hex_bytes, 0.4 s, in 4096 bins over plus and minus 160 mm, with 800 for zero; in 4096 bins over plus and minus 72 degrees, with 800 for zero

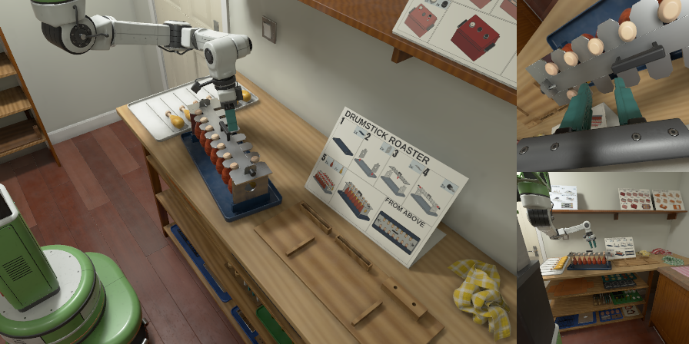R -81 780 1048, 13 97 -22, -14 23 96, 33. Base. Camera 1905, 0 68 73, 100 0 0

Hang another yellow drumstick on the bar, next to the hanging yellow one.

A77C126CD7EB809987A61800800800
